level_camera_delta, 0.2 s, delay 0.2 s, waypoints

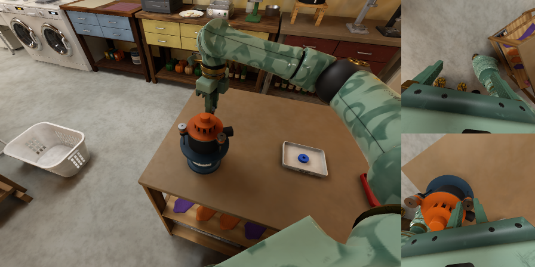R 36 369 445, 1 100 0, 54 0 84, 25. L -508 216 91, 0 100 0, 92 0 39, 110. Base. Head -23 48. Camera 573, 0 74 67, 100 0 0

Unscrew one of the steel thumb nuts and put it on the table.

R502501500500502500510 L500499499500500500500 B500500500 E504499
